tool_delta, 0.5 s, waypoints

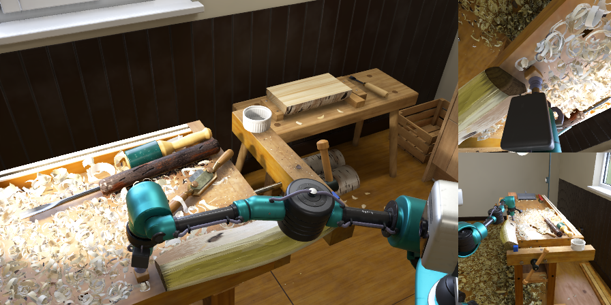R -182 714 536, -20 98 -1, -98 -20 -1, 0. Camera 743, 0 61 79, 100 0 0

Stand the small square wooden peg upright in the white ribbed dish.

R499498514501500500500
